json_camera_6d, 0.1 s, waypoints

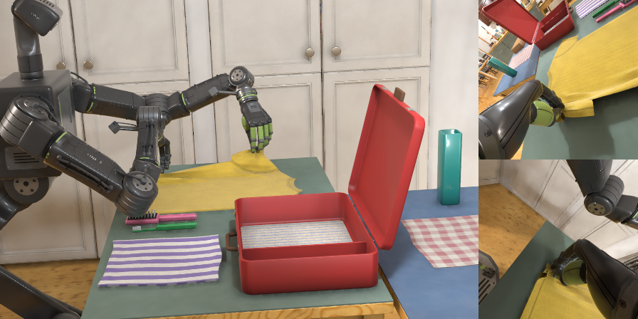R -257 36 2222, 4 94 34, -4 -34 94, 0, tips 16 39 125, 22 51 126, 7 50 127, -13 47 121, -28 49 110. L 43 -36 2276, 5 96 27, -37 -23 90, 0, tips 13 -49 121, 21 -55 126, 5 -58 127, -12 -48 122, -28 -50 110. Base. Camera 672, -5 -96 -28
{"right": {"position": [-0.257, 0.036, 2.222], "rotation": [-0.998, 0.054, -0.026, -0.043, -0.338, 0.940], "gripper": 0.000, "thumb": [0.016, 0.039, 0.125], "index": [0.022, 0.051, 0.126], "middle": [0.007, 0.050, 0.127], "ring": [-0.013, 0.047, 0.121], "little": [-0.028, 0.049, 0.110]}, "left": {"position": [0.043, -0.036, 2.276], "rotation": [-0.927, 0.149, -0.345, -0.372, -0.229, 0.900], "gripper": 0.000, "thumb": [0.013, -0.049, 0.121], "index": [0.021, -0.055, 0.126], "middle": [0.005, -0.058, 0.127], "ring": [-0.012, -0.048, 0.122], "little": [-0.028, -0.050, 0.110]}, "base": [0.000, 0.000, 0.000]}

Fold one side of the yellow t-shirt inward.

{"right": {"position": [-0.256, 0.033, 2.216], "rotation": [-0.998, 0.053, -0.027, -0.045, -0.376, 0.925], "gripper": 0.000, "thumb": [0.020, 0.079, 0.103], "index": [0.019, 0.032, 0.116], "middle": [0.005, 0.037, 0.119], "ring": [-0.012, 0.047, 0.122], "little": [-0.028, 0.050, 0.110]}, "left": {"position": [0.043, -0.044, 2.257], "rotation": [-0.943, 0.137, -0.304, -0.330, -0.241, 0.913], "gripper": 0.000, "thumb": [0.019, -0.072, 0.107], "index": [0.020, -0.034, 0.116], "middle": [0.005, -0.044, 0.120], "ring": [-0.012, -0.049, 0.122], "little": [-0.028, -0.050, 0.110]}, "base": [0.001, 0.000, 0.001]}
